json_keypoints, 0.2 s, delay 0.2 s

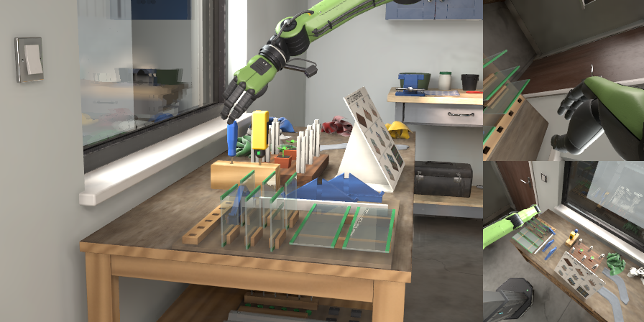R 286 -843 268, -2 -57 -82, 100 -2 -1, 34, tips 15 22 124, 23 71 126, 6 71 125, -10 40 66. Base. Camera 1639 -307 451, -92 -35 -19, -36 93 0
{"arm": {"points": [288.2, -774.5, 366.5, 258.4, -842.5, 268.3, 312.8, -843.7, 267.8], "thumb": [15.1, 21.9, 123.9], "index": [23.3, 71.4, 125.9], "middle": [6.4, 71.2, 125.4], "ring": [-9.8, 40.3, 66.2]}, "base": [0.0, 0.0, 0.000]}

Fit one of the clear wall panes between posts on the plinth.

{"arm": {"points": [289.1, -774.8, 366.4, 258.9, -842.6, 268.2, 313.7, -843.8, 267.6], "index": [23.5, 72.0, 125.8], "middle": [6.4, 70.7, 125.5], "ring": [-9.8, 40.2, 66.6]}, "base": [67.3, -2.5, -0.074]}
